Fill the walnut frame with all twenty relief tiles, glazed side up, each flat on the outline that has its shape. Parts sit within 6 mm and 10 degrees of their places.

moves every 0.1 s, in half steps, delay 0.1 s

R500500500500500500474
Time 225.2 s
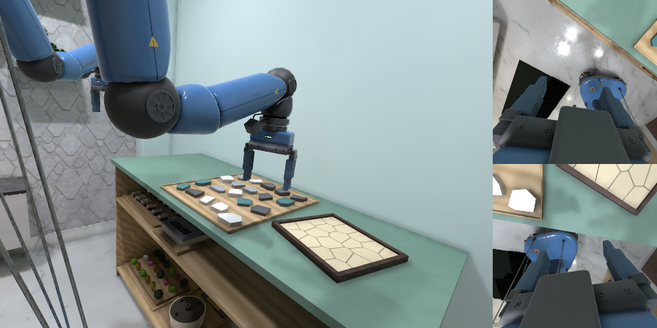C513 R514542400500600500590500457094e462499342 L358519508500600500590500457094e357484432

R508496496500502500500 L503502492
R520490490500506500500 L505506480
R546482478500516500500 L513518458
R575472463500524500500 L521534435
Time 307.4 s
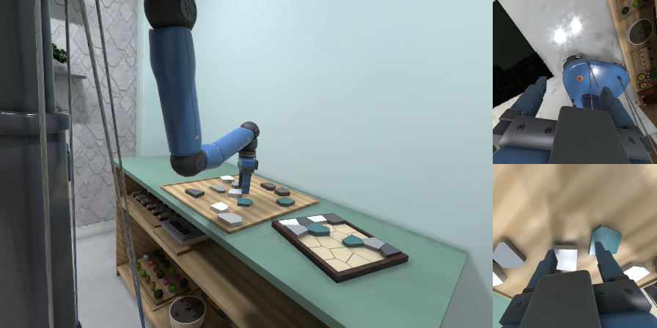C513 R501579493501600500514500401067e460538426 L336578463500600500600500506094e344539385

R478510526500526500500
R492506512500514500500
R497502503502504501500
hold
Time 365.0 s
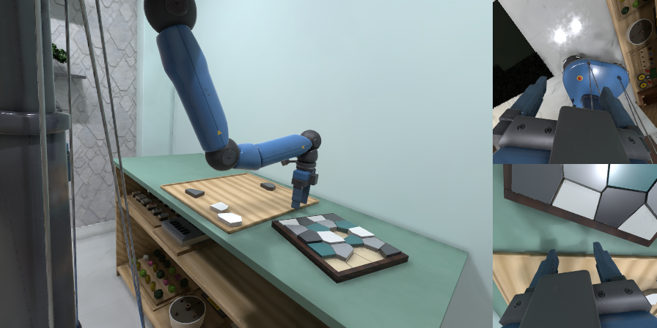C513 R553579468500600500443500418062e484531429 L336578462500600500600500506094e344539385

R465500615502518501500
R463500614502518501500
R463498614503518499500
R465498615503518499500
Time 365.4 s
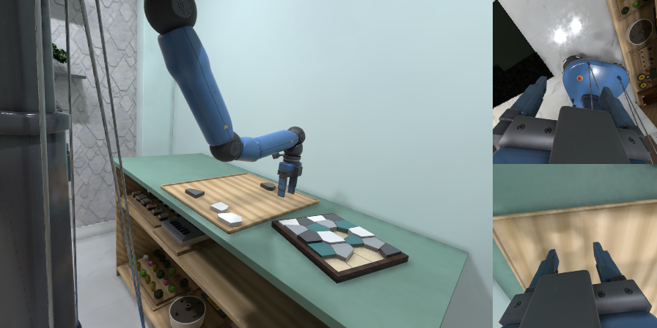C513 R544579494500600500432500427062e485527441 L336578463500600500600500506094e344539385

R465500615502518501500
R466500613500518500500
R468502601500516500500
R474504584502514501500
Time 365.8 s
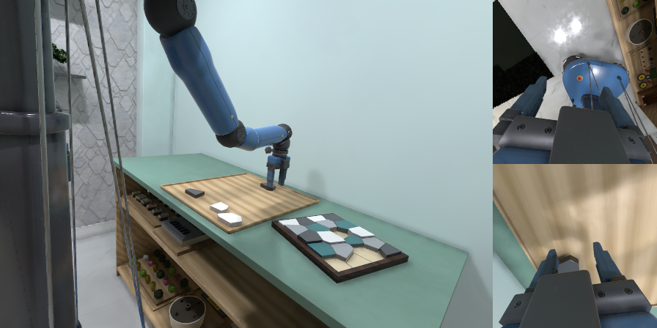C513 R536579519500600499423500437062e487517457 L336578463500600500600500506094e344539385

R482508557502510501500
R490508535503506499500
R497504516
R501500504
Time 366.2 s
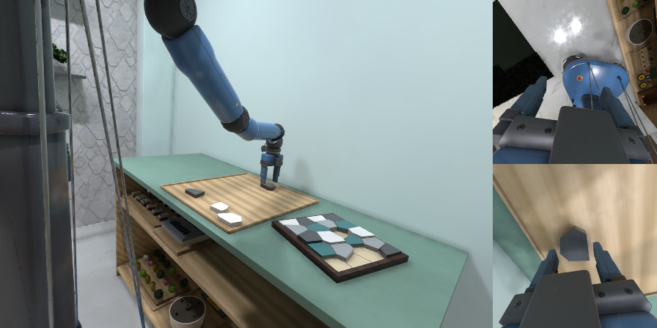C513 R532581533500600500418500443062e488507467 L336578463500600500600500506094e344539385

hold
hold
hold
hold
R500510500
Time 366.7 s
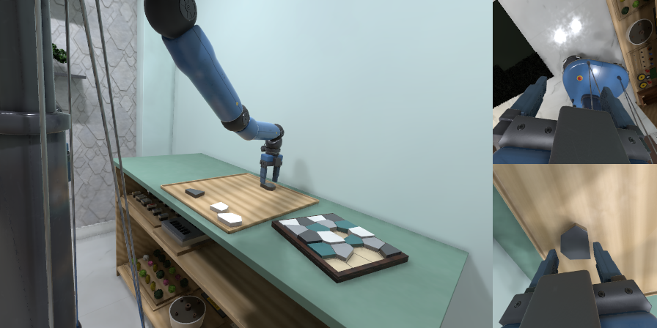C513 R532581534500600501418501443062e488507468 L336578463500600500600500506094e344539385

R500520500500500500481
R500514500
R502504501
hold
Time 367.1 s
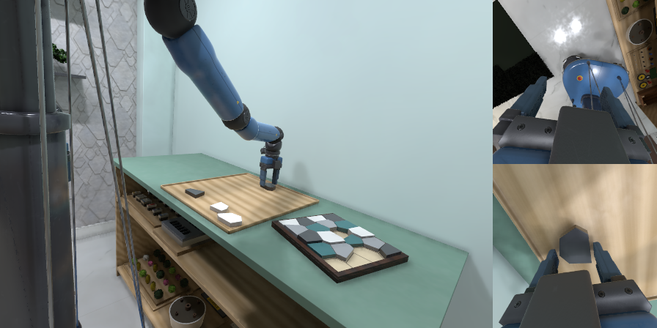C513 R532584534500600500418500443062e489506468 L336578463500600500600500506094e344539385

hold
hold
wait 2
R498482499
R499466497
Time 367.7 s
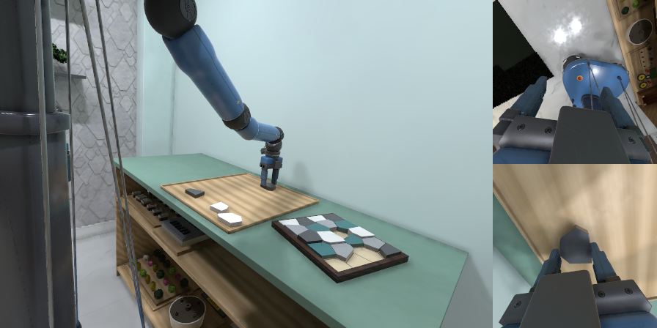C513 R532584534500600500418500443053e489506469 L336578463500600500600500506094e344539385

R503462486500492500500
R508466467499478502500
R512478436499460502500
R518492409498444499500
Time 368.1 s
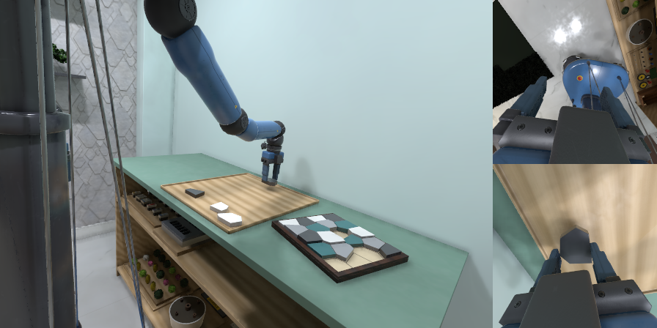C513 R533577530500600501422500437053e488511464 L336578463500600500600500506094e344539385

R524500392498434499500
R523500387500428500500
R524500385500426500500
R524500385498426499500
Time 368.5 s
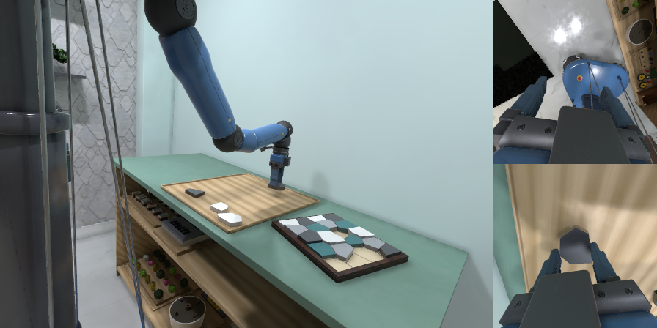C513 R537575508500600501461501408053e484524448 L336578463500600500600500506094e344539385

R524500385498428499500
R524502385497428501500
R525500383497426501500
R523500387498428499500
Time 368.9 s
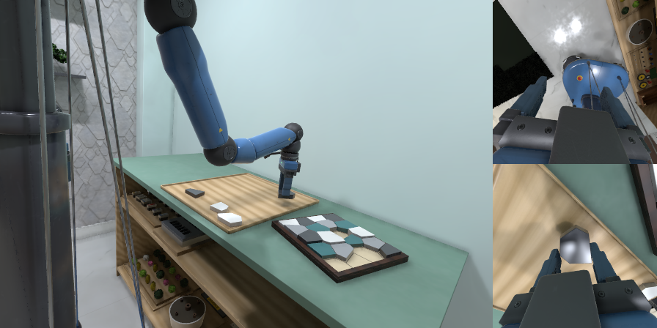C513 R543576483500600501515501401053e481531434 L336578463500600500600500506094e344539385

R521500399498436499500
R518500415498446499500
R513500441498462499500
R508500465500476500500
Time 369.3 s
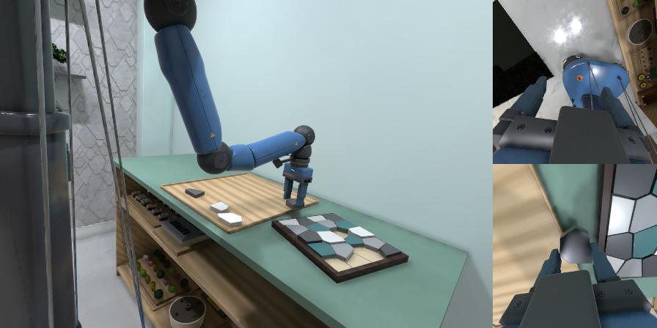C513 R547576461500600500560500420053e478534424 L336578462500600500600500506094e344539385

R503500484500488500500
hold
hold
B499499500
